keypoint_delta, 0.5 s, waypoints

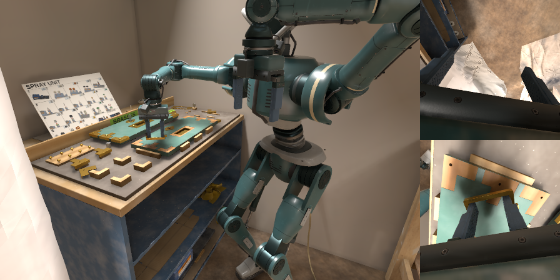R -222 372 940, 0 100 -1, -100 -1 -10, 41. L 102 160 560, 0 100 0, 55 0 -84, 110. Base. Camera 461, 0 39 92, 100 1 0

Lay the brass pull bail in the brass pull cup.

R561501607486498545520500460 L500500500500500500500500500
